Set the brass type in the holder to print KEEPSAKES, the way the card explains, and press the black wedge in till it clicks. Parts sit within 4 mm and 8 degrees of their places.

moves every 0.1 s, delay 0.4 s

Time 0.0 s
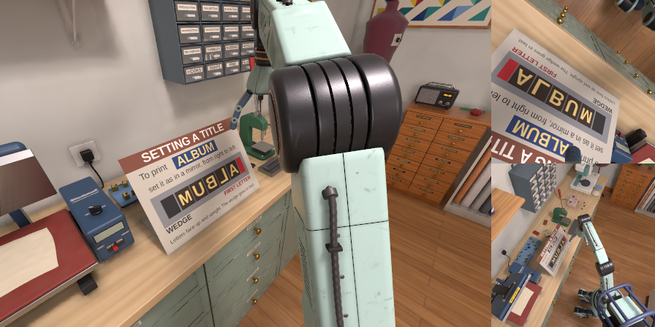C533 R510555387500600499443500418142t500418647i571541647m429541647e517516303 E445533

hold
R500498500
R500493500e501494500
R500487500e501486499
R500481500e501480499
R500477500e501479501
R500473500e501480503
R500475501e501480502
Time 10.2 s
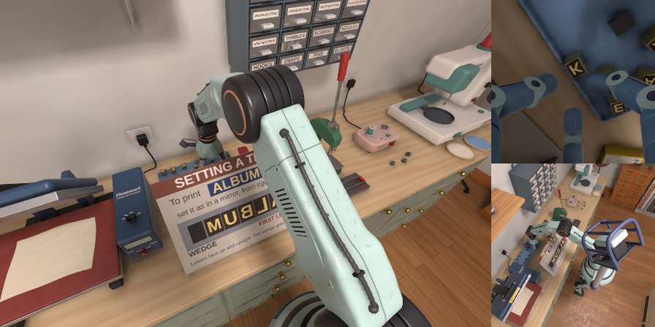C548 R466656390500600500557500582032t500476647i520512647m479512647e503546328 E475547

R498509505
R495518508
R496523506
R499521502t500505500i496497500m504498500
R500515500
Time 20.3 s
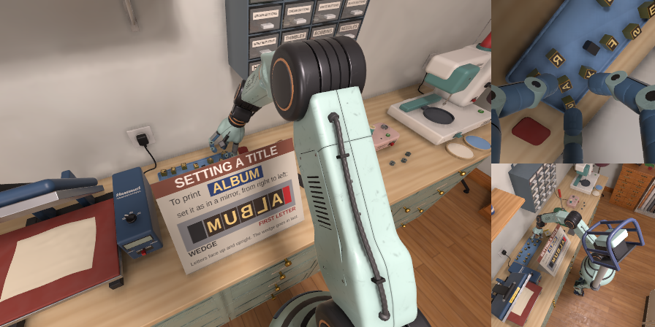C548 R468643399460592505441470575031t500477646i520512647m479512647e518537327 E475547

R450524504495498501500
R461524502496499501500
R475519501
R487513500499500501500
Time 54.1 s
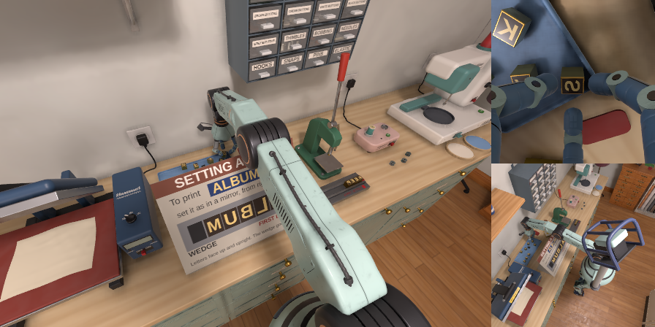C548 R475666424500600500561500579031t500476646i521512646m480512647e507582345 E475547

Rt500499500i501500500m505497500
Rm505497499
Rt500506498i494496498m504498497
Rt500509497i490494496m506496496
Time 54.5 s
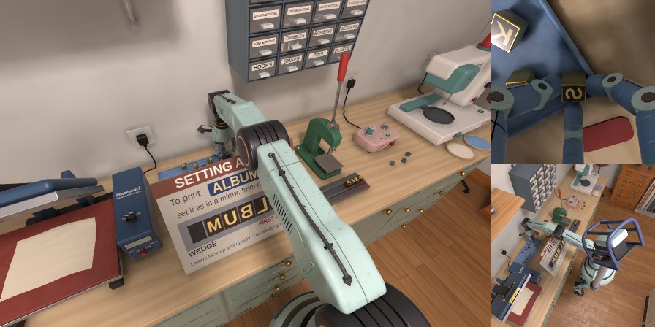C548 R475668424500600500561500579021t500481647i517511647m486508647e507584346 E475547

Rt500510496i489493495m507496495
Rt500507497i492494496m505497497
hold
hold
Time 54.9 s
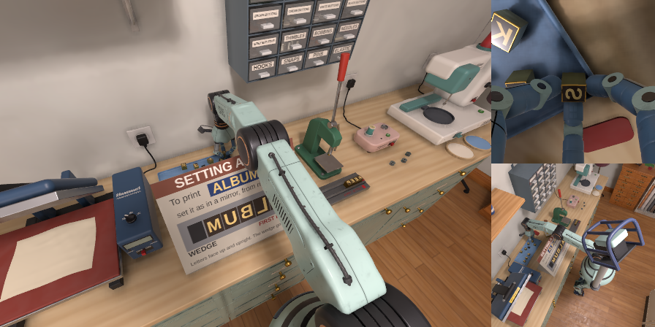C548 R475668424500600500561500579017t500481647i517510647m491506646e507584346 E475547

R500493500
R500486500
R502480498501502499500
R505479497502503498500
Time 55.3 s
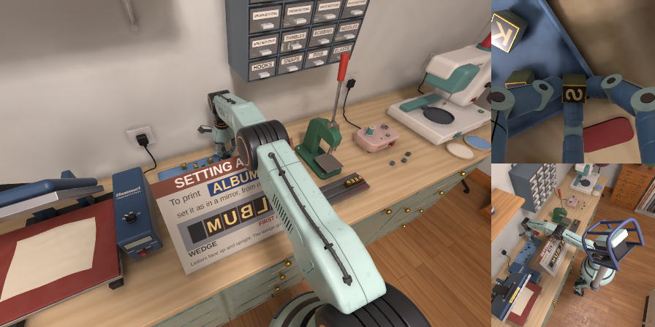C548 R475668424500600500561500579015t500482646i516511647m491505645e507584346 E475547

R510479494506507497500
R517483489510511496500t500508497i491492495m506497497
R525485484514515496500i490492494m507496496
R534486481517520496500t500509496i489491494
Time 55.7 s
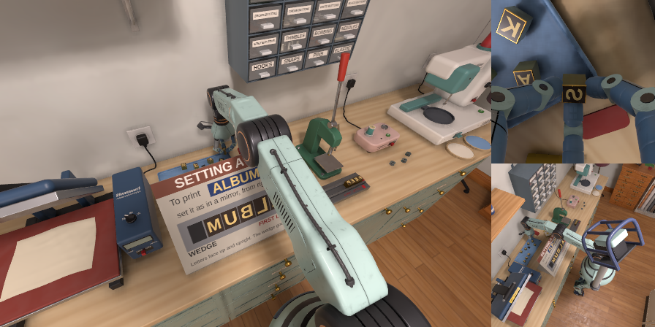C548 R476660423501600502563498578015t500482646i516511647m491505645e508576344 E475547

R546487480516525500500
R555487482513528504500
R562487486508531508500
R564487489502531511500
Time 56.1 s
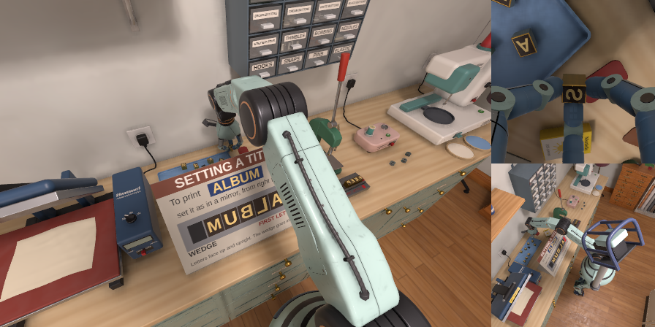C548 R487654418510597521578480559015t500482647i516511646m491505645e511550335 E475547

R565487491497532512500
R565487491495533513500
R563487487495534512500
R560486480497536510500
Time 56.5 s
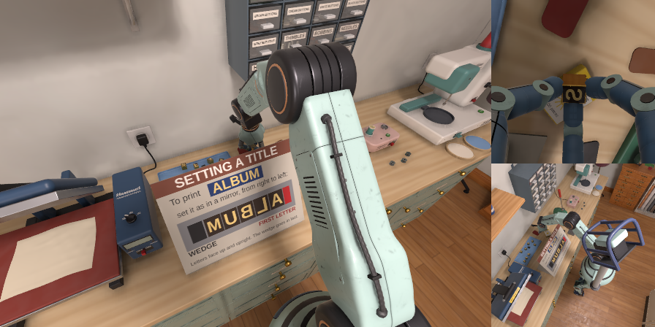C548 R509649412511595530596482522015t500483646i516511646m491505645e520537328 E475547

R553487472501537507500
R547489466504537505500
R545492461506537505500
R545497460506536504500
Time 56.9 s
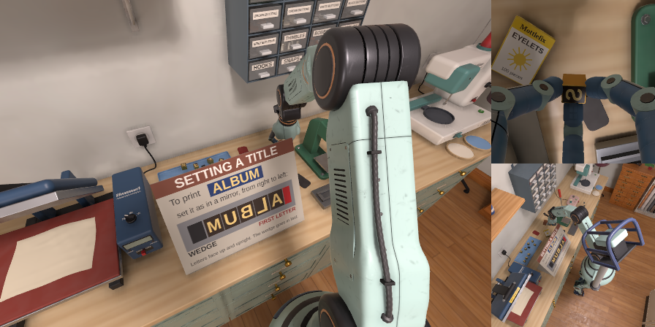C548 R540642405505598520594502465015t500483646i516511646m491505645e538528323 E475547

R546505462503536505500
R547513466500536507500
R547524476494534508500
R546533485489531508500m507497497
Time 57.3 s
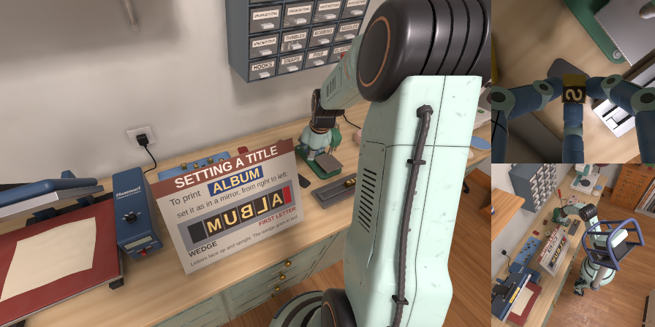C548 R561639390509597524561514422015t500483646i516511646m491505645e546519311 E475547

R536535494488524506500
R524531498491516504500
R513523499495509502500
R505514500498504501500
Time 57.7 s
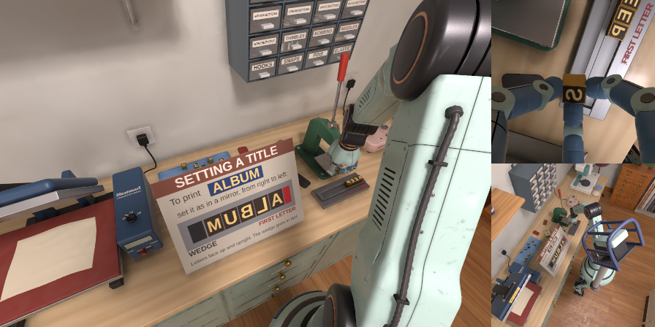C548 R579646379508599515517513402015t500483646i516511646m491505645e553519312 E475547

R501507500499501500500
hold
hold
R500500500
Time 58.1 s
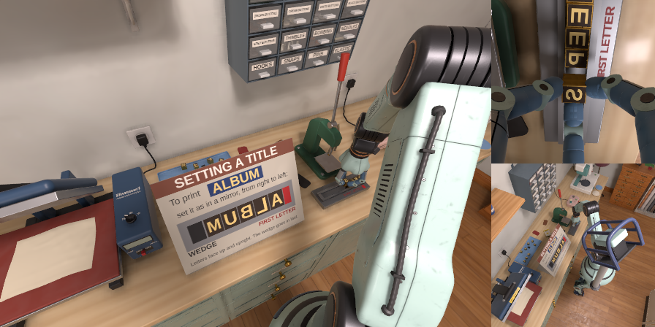C548 R588659377503600502495502400015t500483646i516511646m491505646e563531323 E475547

hold
R501502500
R501504500500500501500
R501505500
R501505500
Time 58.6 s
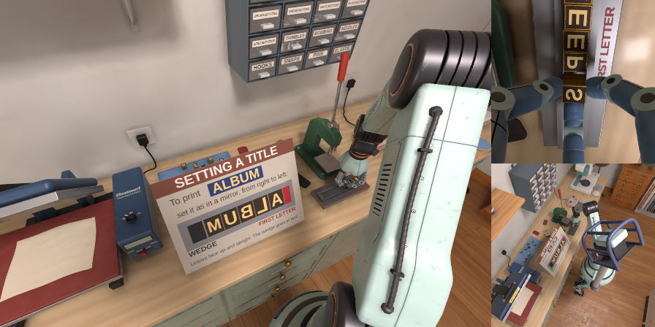C548 R588660377504600502495502400015t500483646i516511646m491505646e563531323 E475547

R501505501
R501505501
R502504500
hold
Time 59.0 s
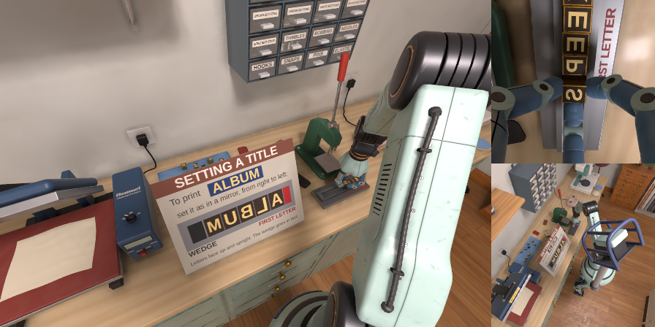C548 R588661377503600502495502400015t500483646i516511646m491505646e563532324 E475547

hold
R500500500
Rt499510496i490490494m506498497
hold
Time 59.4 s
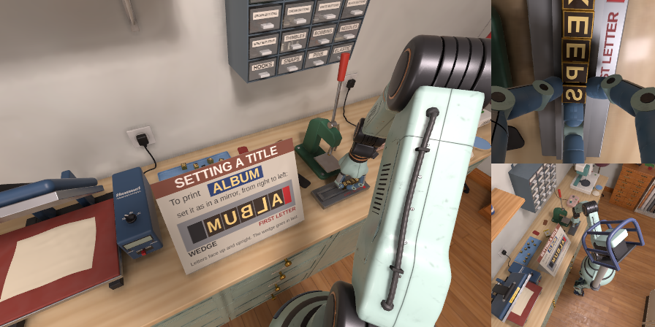C548 R589663377503600502495502400015t500483646i516511646m491505646e564534325 E475547

Rt499507497i492492496m505498498
R500501500t500502499i497497499m502499499
Rt500499500i501500500m499500500
Rt500497500i503501500m497501500
Rt500495500i504502500m495503500
Rt500494499i506502499m490506500
Rt500497500i504501500m491505501
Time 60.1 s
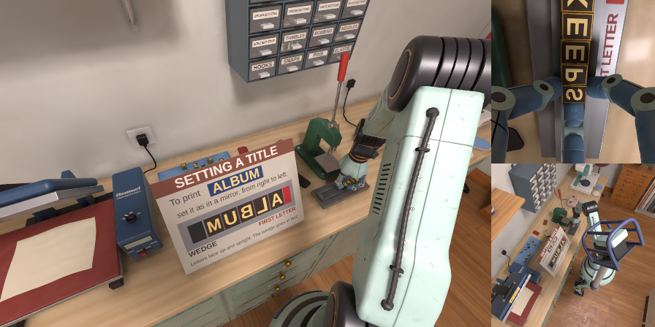C548 R589664377503600502495502400016t500482647i516511647m491506646e564534325 E475547

Ri501499500
R500498500
R500492500
R497484500501498500500
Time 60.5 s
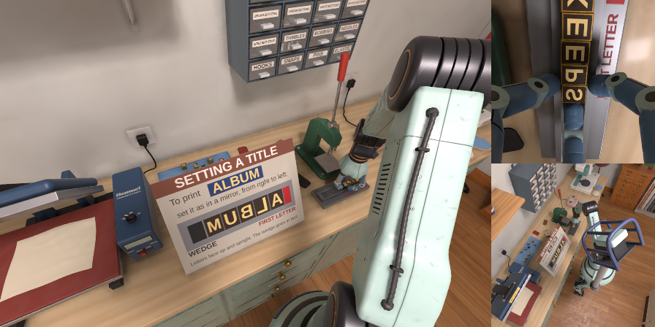C548 R589664377503600502495502400028t500476646i521513646m484510646e564534325 E475547

R489474499505493499500
R479467499509486496500
R465464501512477493500
R455465506513470491500
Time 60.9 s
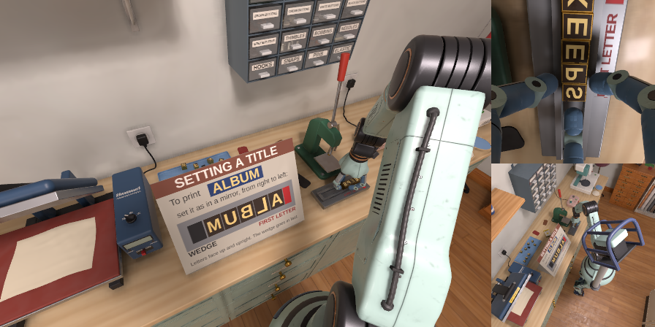C548 R589662377503600502495502400031t500476647i521512646m480512647e564533325 E475547

R452472516510466491500
R452481526505464492500
R455491535499464495500
R457497540495463496500
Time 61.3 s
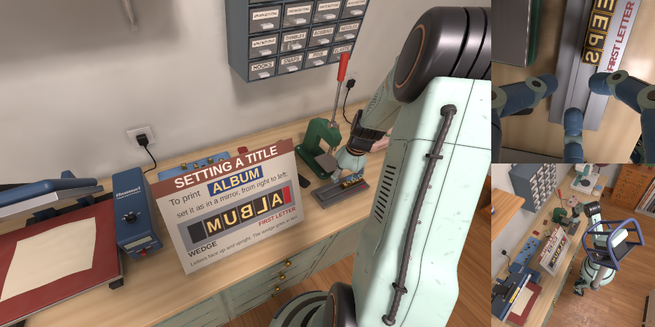C548 R580649378507599515516514402031t500476647i521512646m480512647e556522314 E475547

R457502542494462497500
R455505540494464497500
R450507536496464496500
R444509528499466495500
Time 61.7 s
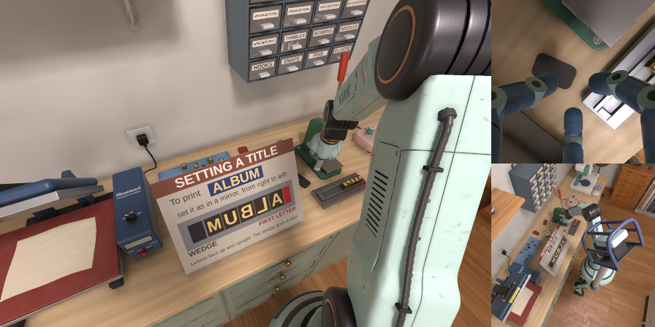C548 R557640391505596526571515431031t500476647i521512646m480512647e545520313 E475547

R438510518501470494500
R435510510503474493500
R435510503505479492500
R434511499504482493500
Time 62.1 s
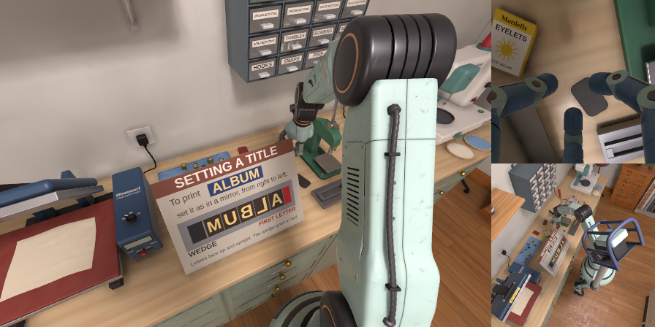C548 R536642407499598520597505478031t500476647i521512646m480512647e537530325 E475547

R435512499499484495500
R437514502494485496500
R442516507489486499500
R449518509486487501500
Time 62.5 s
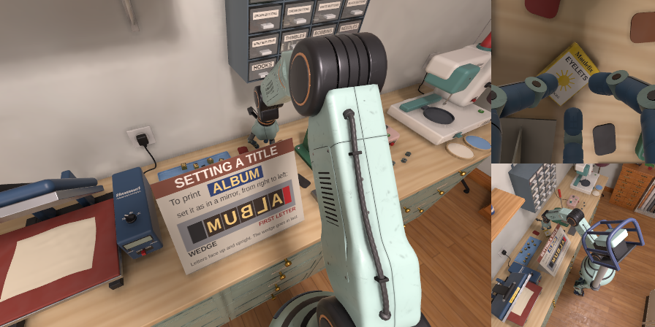C548 R508646410503597524599493515031t500476647i521512646m480512647e522535327 E475547

R464518508487490502500
R476518506490493502500
R488515504495496502500
R495511502498498501500
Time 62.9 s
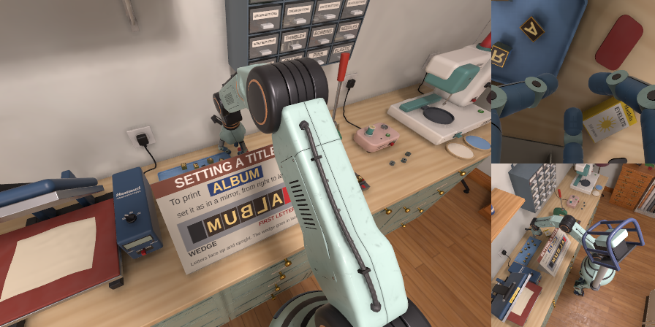C548 R484652411503599516593491535031t500476647i521512646m480512647e512546332 E475547

R499505501499500501500
hold
hold
R501507500
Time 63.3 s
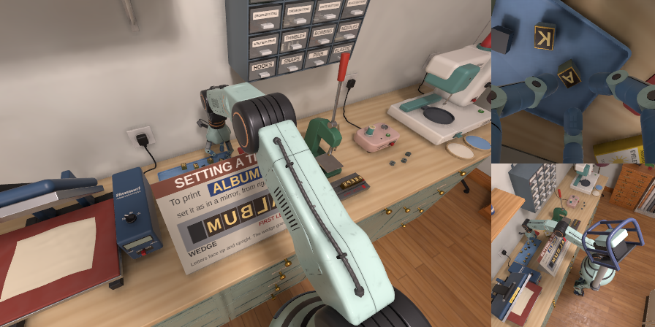C548 R472660413501600501588499547031t500476647i521512646m480512647e506565340 E475547

R501513501
R501515501
R500513501t500505500i496498500m504497500
R500510500
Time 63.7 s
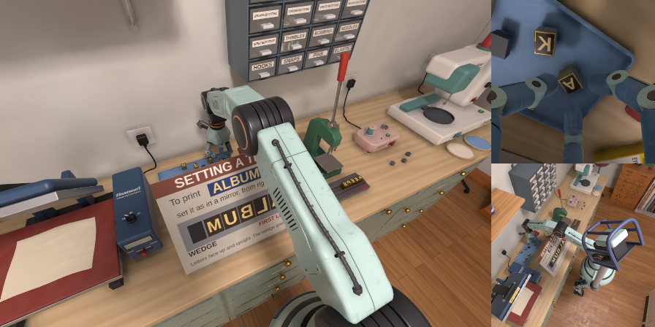C548 R472661414500600500589500547031t500476647i521512646m480512647e506566340 E475547

R500506500t500505500i496498500m504497500
R500502500t500501500i496498500m501500500
Ri496498500
Rt500500499i496498500
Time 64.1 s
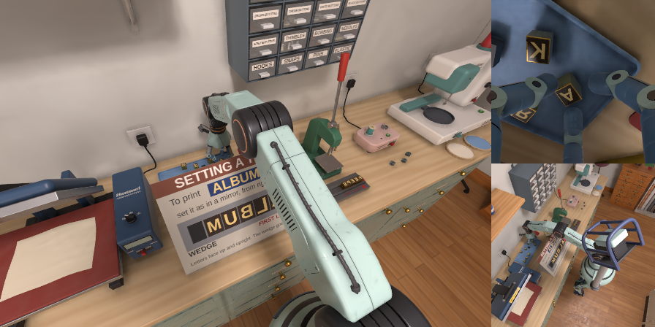C548 R472667414500600500589500546027t500479647i519511647m481511647e505570341 E475547

Ri496498500
Ri496498500
Ri496497500
Ri499499499m502498499
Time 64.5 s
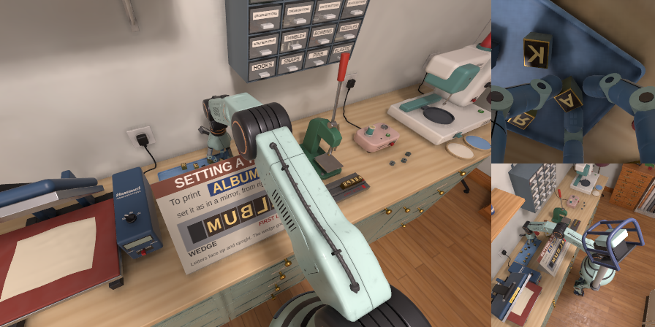C548 R472668414500600500589500546023t500480647i516509647m483511647e505570341 E475547

Rt500504498i495497497m507496497
Rt500508497i492496495m511493495
Rt500509497i491495495m511493495
R500499500t500505498i496498497m506495496
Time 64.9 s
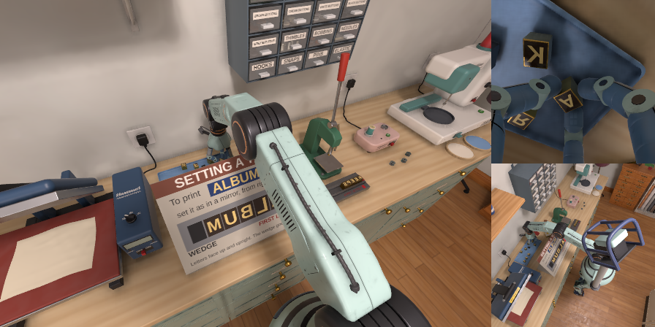C548 R472668414500600500589500546019t500480646i511506647m483511647e505570341 E475547

R500492500m506495497
R501484500t500505498i496498498
R505477497502498500500
R510473494504494499500
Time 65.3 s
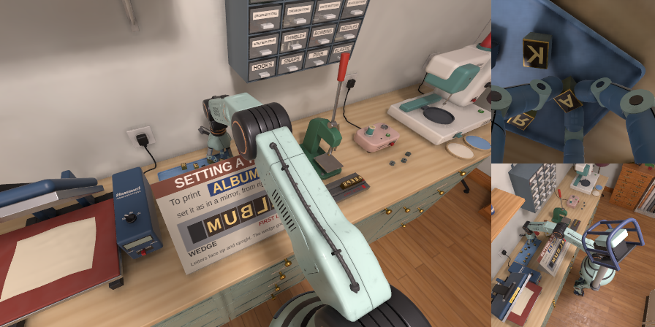C548 R472668414500600500589500546015t500481646i509505645m485510646e505570341 E475547

R521469490509486498500t500507497i494497497m508493496
R534469486512479497500i493496496m509493495
R547469484511473497500t500508497m509492495
R556470485507468498500
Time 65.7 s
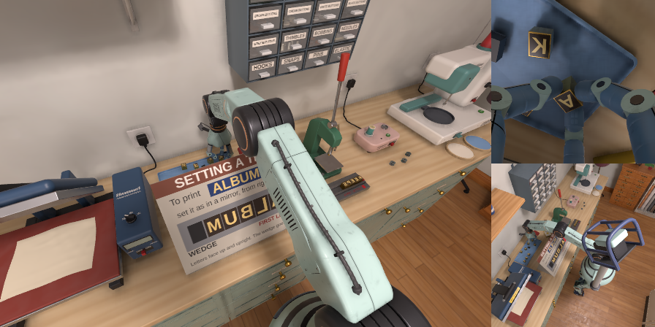C548 R473662413500600501588500547016t500481646i509505645m485510646e506565340 E475547

R557473491500468499500
R555476497495469500500
R557476501490468502500
R558475502487467503500
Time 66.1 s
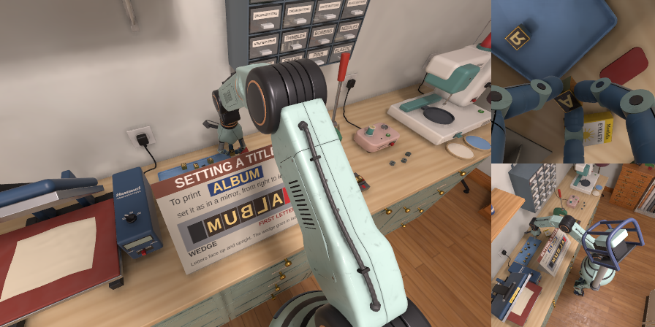C548 R490647408499598518565487575015t500481646i509505645m485510646e519536327 E475547

R561475498487464505500
R562477491489464506500
R561485479494465504500
R557495469499467502500
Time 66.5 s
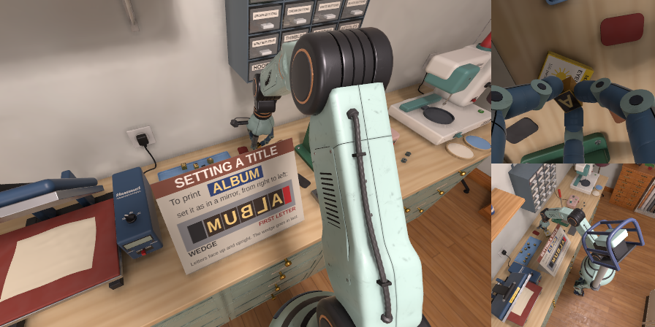C548 R511637406491599510529493595015t500481646i509505645m485510646e530531325 E475547

R552506460503470500500
R548518456507473497500
R546528458509476494500
R545535463508478493500
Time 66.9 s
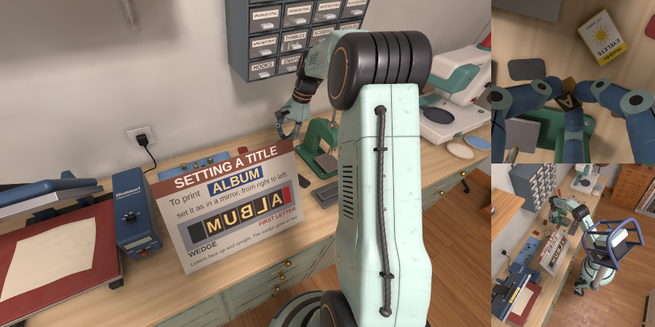C548 R538628401484598490476506597015t500481646i509505645m485510646e543532327 E475547

R547539473506481493500
R547540483504485494500
R539538492502489496500
R529533497500492497500
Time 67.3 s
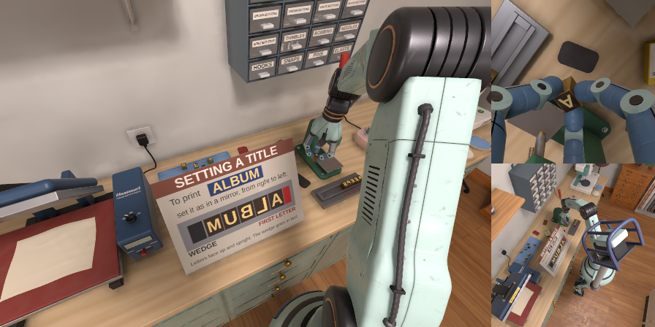C548 R562637382492600496436498577015t500481646i509505645m485510646e552522316 E475547

R518525500500496498500
R508516501
R502508500500499499500
hold
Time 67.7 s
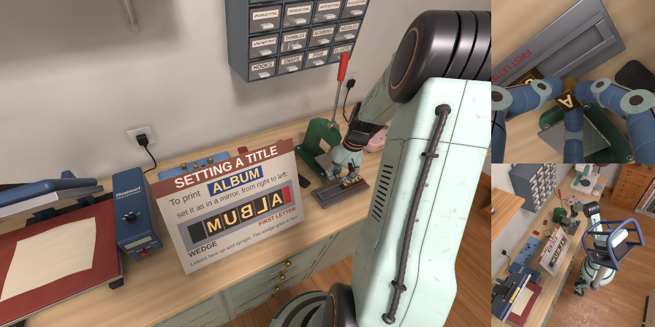C548 R579651375498600501422498563015t500481646i509505645m485510646e558526318 E475547

Rt500508496i495496497m508491495
hold
R500500500500501500500
R500503500500501498500
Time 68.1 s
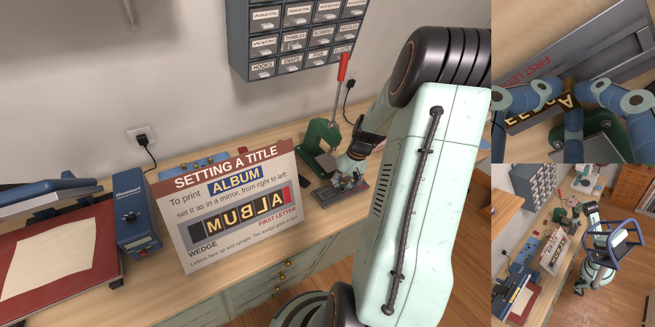C548 R584659375500600500419500559015t500481646i509505645m485510646e562530323 E475547

R500505499500501496500
R500506500500501497500
R501506501
R501505500
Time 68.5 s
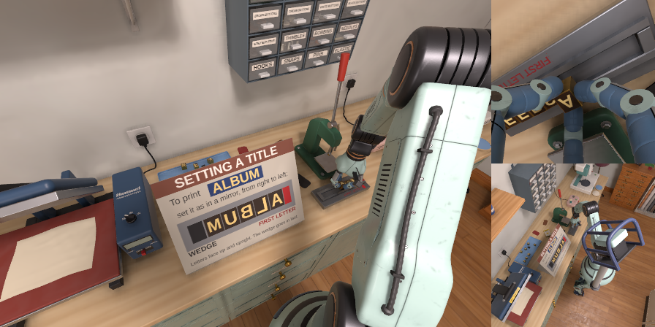C548 R584659375500600500420500560015t500481646i509504645m484509646e561530323 E475547

R502504500
R502503501
R501502501
R501501500
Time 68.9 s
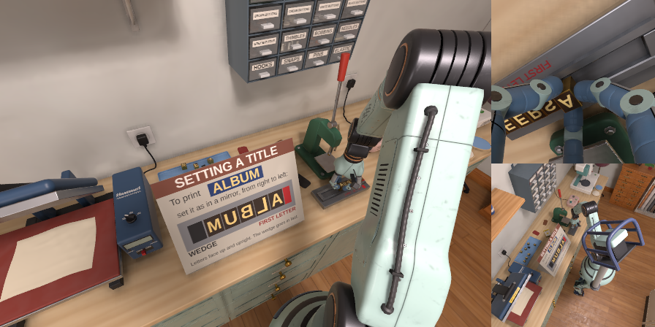C548 R584662375504600500420503560015t500481646i509504645m484509646e561531324 E475547

hold
R500500500
hold
Rt500507497i496497498m506494496
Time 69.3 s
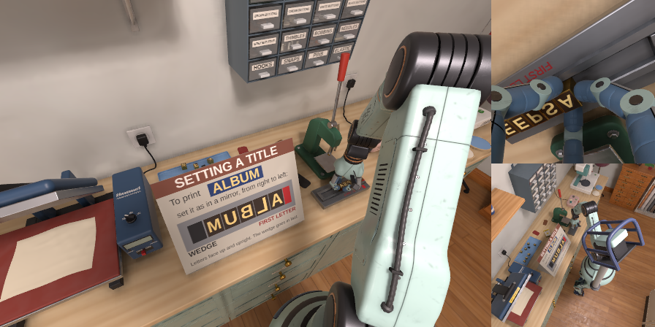C548 R585663375504600500420503560015t500481646i509504645m484509646e562532325 E475547

Rt500502499i499499499m502498499
Rt500499500i501501500m499501500
Rt500497500i503502500m497501500
Rt500496500i504502500m496502500
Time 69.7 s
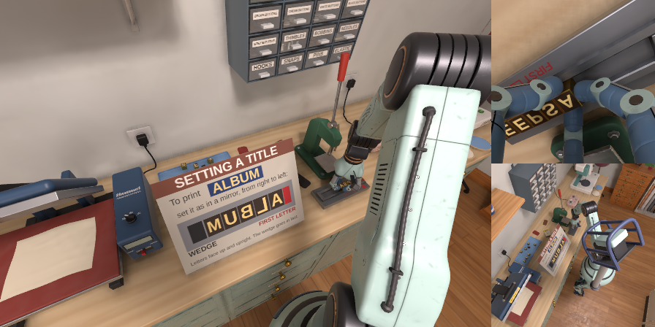C548 R585664375504600500420503560015t500481646i509505645m484509646e562533325 E475547

hold
Rt500499500i507504501
Ri507504501
Ri506504501
Ri504503501
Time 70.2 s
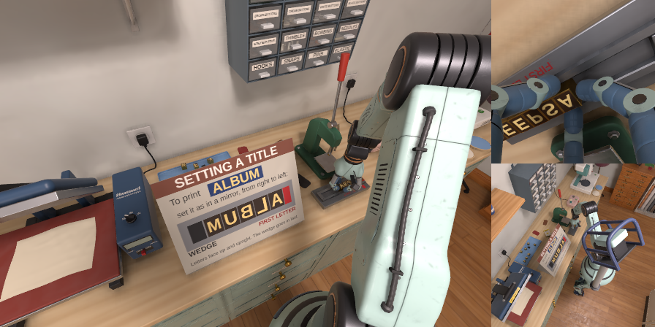C548 R585664375504600500420503560021t500478646i511506645m482511646e562532325 E475547

hold
hold
R500493500t500499500
R498485500
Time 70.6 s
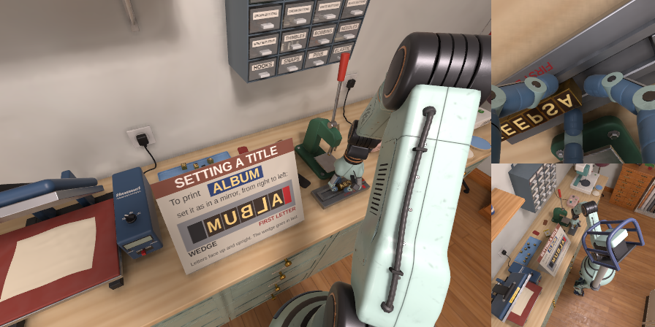C548 R585664375504600500420503560029t500477646i519510646m480512646e562532325 E475547

R485480500502497500500
R469479503504494501500
R454483513504494503500
R447489526503496505500
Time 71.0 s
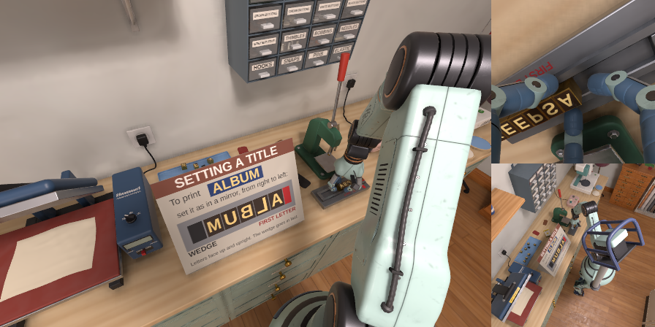C548 R585661375504600500420503560031t500476646i520512646m480512646e561531323 E475547

R449494539500499507500
R454497550497502509500
R458500556496504511500
R460501556497506512500
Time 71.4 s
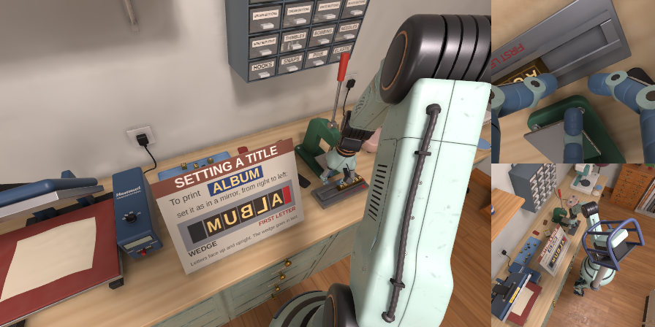C548 R570653380501600506416498555031t500476646i520512646m480512646e552526320 E475547

R457501553500507513500
R453502548503506512500
R445502535508505509500
R437502519512503504500
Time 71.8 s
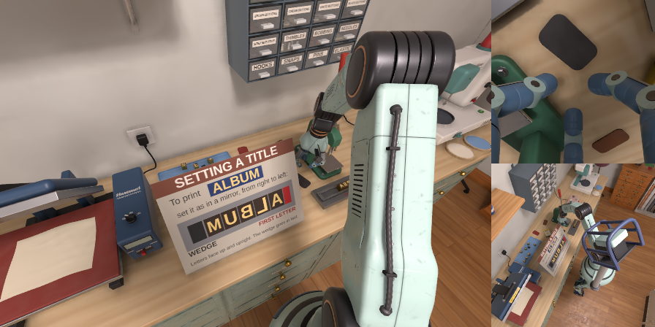C548 R549652401488599502419490558031t500476646i520512646m480512646e547539333 E475547

R433502502515501498500
R431502491515498493500
R431502485511496491500
R430502486507494490500
